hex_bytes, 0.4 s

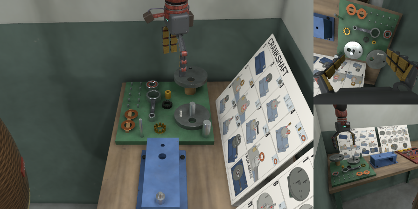R 37 558 862, -1 100 0, -23 0 97, 132. Camera 743, -3 64 77, 100 4 0

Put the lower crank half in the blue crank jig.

65894898E7F07F9197000
